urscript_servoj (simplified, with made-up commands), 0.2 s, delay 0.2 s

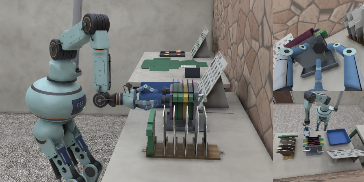R joints 31 53 116 -47 -90 155, 560 -152 942, 96 28 1, 15 -49 -86, 57, tips 0 -37 147, 32 18 146, -32 18 146. Torso joints 280. Base. Camera 1106 -1694 1429, -37 89 -26, 93 38 -1
servoj([0.5457, 0.9300, 2.0183, -0.8177, -1.5753, 2.7109])
rq_move(153)
set_thumb([0.000, -0.037, 0.147])
set_index([0.032, 0.018, 0.146])
set_middle([-0.032, 0.018, 0.146])
set_torso([0.280])
set_base([0.000, 0.000, 0.0000])

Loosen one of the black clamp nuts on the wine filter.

servoj([0.4967, 0.9459, 1.9480, -0.7685, -1.5281, 2.7300])
rq_move(165)
set_thumb([0.000, -0.031, 0.147])
set_index([0.028, 0.015, 0.146])
set_middle([-0.027, 0.016, 0.146])
set_base([0.000, 0.000, -0.0001])
